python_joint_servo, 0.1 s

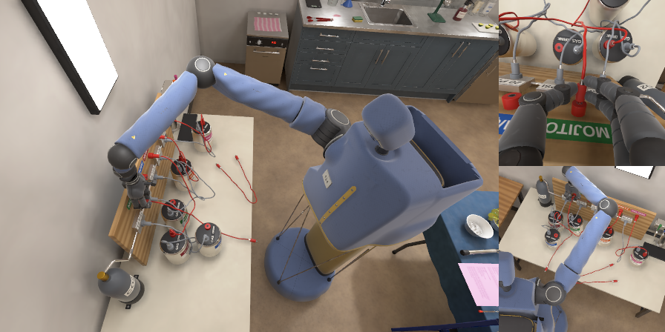R joints 111 32 -121 82 -74 21 62, 888 -276 395, -3 1 -100, 25 97 0, 9, tips 0 -18 176, 15 12 177, -15 15 178. Torso joints 814. Base. Camera 657 349 1460, -21 -53 -82, -95 29 6
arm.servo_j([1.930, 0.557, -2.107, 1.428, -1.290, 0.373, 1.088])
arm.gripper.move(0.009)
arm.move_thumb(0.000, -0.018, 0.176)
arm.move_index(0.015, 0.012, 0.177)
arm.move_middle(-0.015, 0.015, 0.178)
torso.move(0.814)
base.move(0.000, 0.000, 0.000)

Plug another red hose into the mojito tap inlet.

arm.servo_j([1.927, 0.554, -2.108, 1.416, -1.288, 0.374, 1.082])
arm.gripper.move(0.000)
arm.move_thumb(0.000, 0.007, 0.164)
arm.move_index(0.015, -0.005, 0.169)
arm.move_middle(-0.015, -0.005, 0.169)
